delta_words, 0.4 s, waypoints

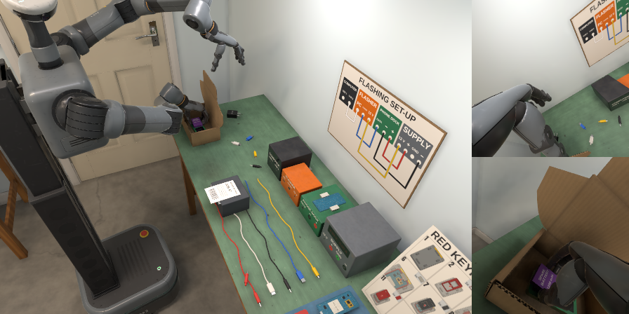R -194 954 1278, 1 100 0, 93 -1 38, 38, tips 17 18 123, 26 72 125, 6 72 124, -15 72 121. L -32 580 1123, 0 100 0, -87 0 -50, 96, tips 17 13 122, 29 -106 123, 6 -107 125, -18 -107 121. Base. Camera 990, 0 68 73, 100 0 0

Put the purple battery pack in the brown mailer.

R up 1 open 8t500495500i501505500m500506500r499506500 L right 0 B500500500
